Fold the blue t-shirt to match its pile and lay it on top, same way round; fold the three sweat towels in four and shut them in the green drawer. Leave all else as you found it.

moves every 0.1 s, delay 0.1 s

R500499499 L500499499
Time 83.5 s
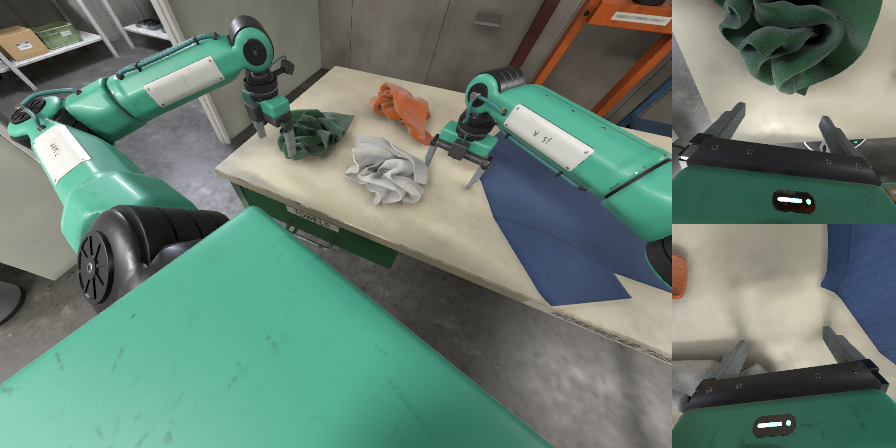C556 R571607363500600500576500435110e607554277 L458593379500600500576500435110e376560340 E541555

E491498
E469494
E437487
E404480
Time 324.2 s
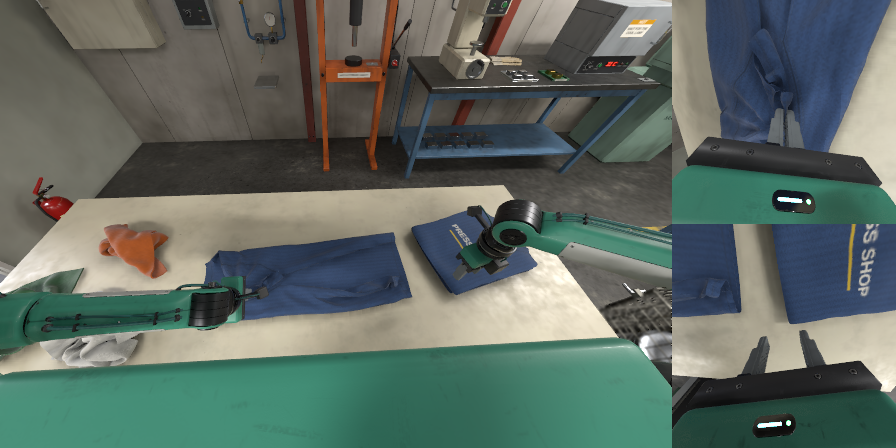C552 R584639319500600500594500534045e657566264 L430667317497588548505548412004e347586270 E497552

L500498498
hold
L500497497
L500495496499500500500
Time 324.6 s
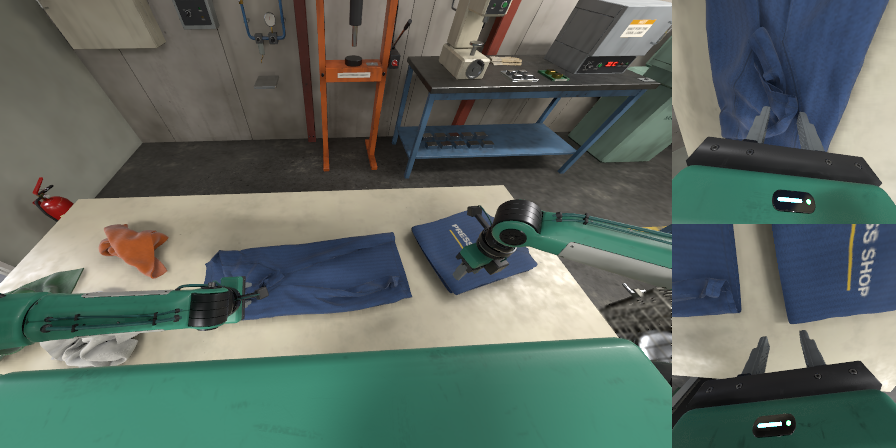C552 R584639319500600500594500534045e657566264 L430666317497588548505548412041e347586270 E497552

L500489492497500500500
L500483488496500500500
L500481486495500499500
L498482487494499499500
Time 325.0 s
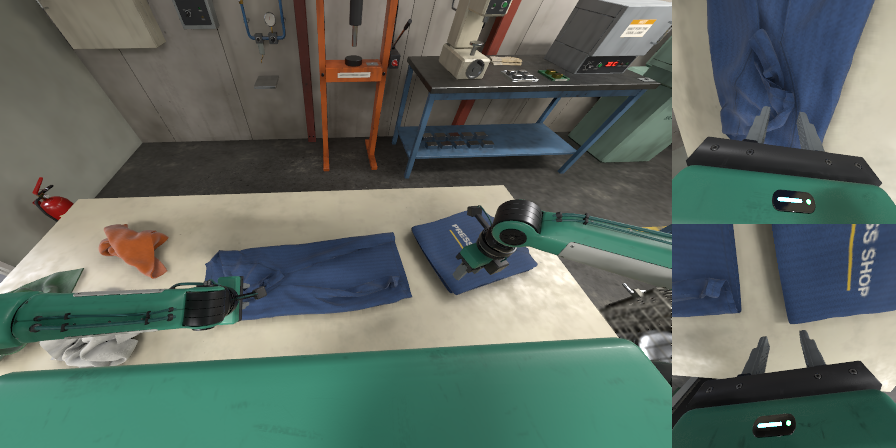C552 R584639319500600500594500534045e657566264 L430662313497590544505544411041e346583269 E497552

L484483492493495499500
L468485497493491498500
L458486500492487497500
L453486502492485497500
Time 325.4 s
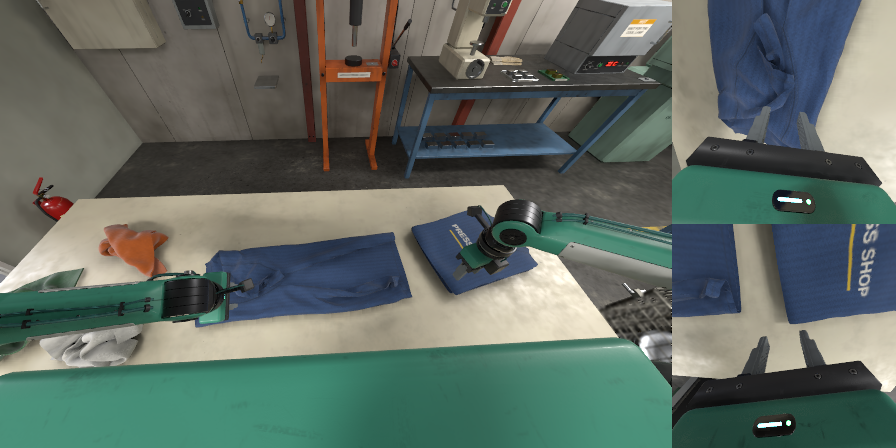C552 R584639319500600500594500534045e657566264 L423655310497594535512535407041e341575261 E497552

L451486502492485497500
L451486502492486497500
L451486502492485497500
L452486502491485497500
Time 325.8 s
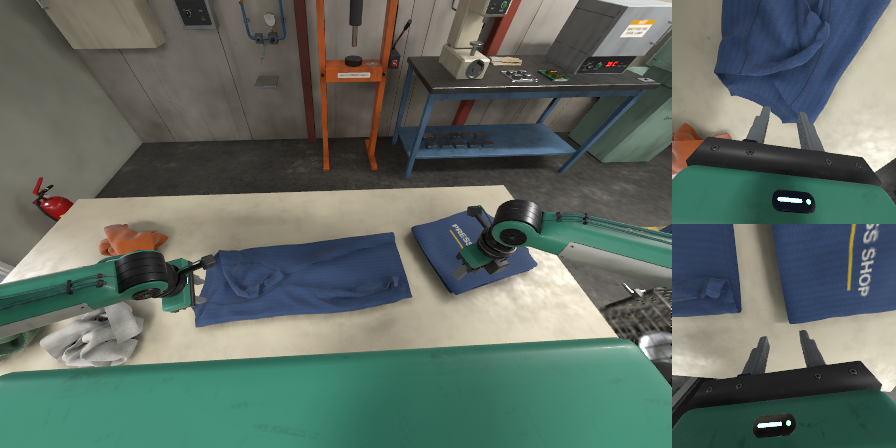C552 R584639319500600500594500534045e657566264 L399648311495598520537520410041e336562241 E497552

L452486502491485497500
L453486502492485497500
L453486502492485497500
L456486502492486497500
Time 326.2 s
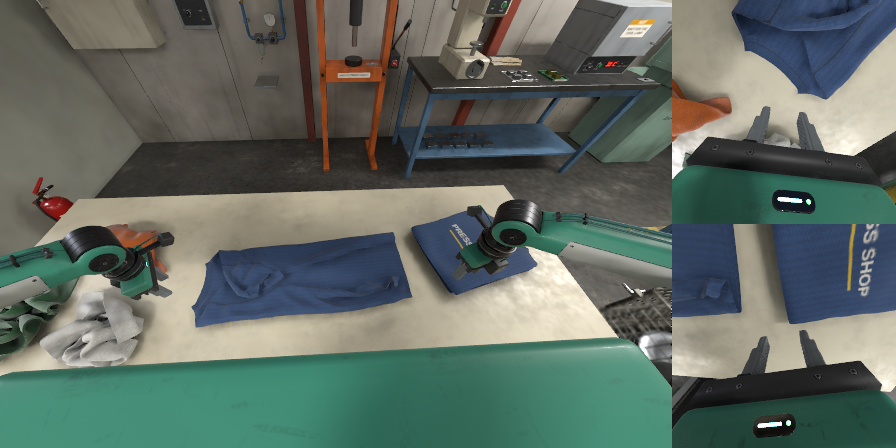C552 R584639319500600500594500534045e657566264 L381643312497600508556508417041e335558233 E497552

L473491500495492498500
hold
hold
hold
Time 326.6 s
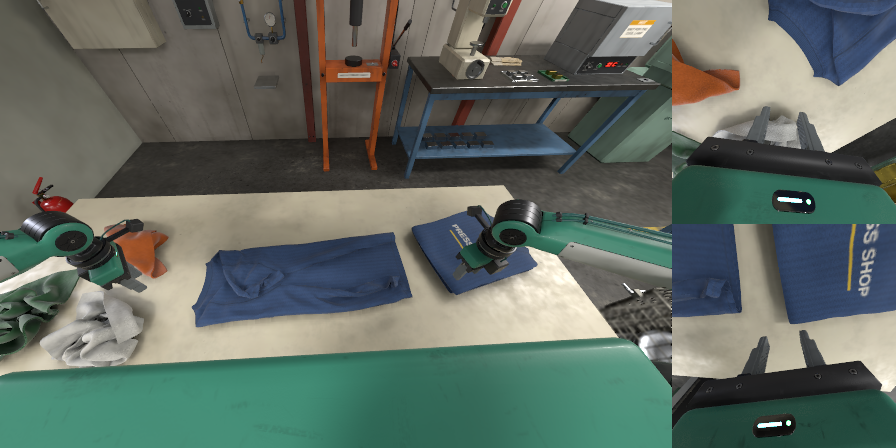C552 R584639319500600500594500534045e657566264 L369639312501600500566500425041e336556230 E497552

hold
hold
hold
L501500499
hold
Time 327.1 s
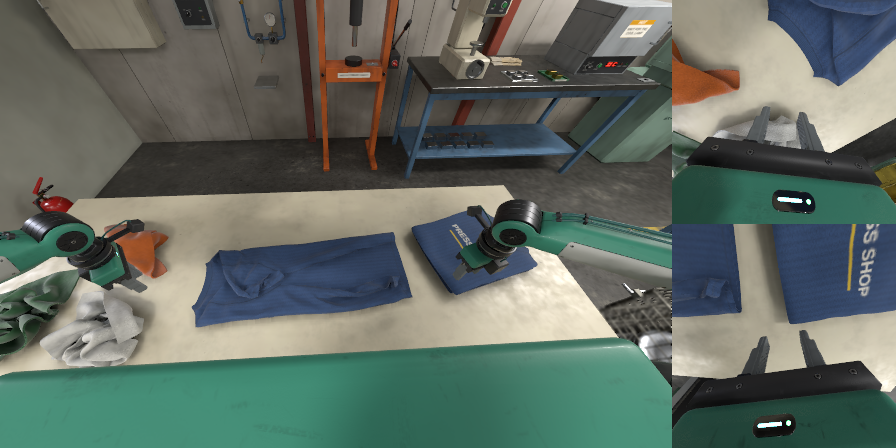C552 R584639319500600500594500534045e657566264 L369639312500600500566500425041e335556230 E497552

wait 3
R499500499
R497500500 B500498499
R496499500 B501497498
R497499500 B501497497
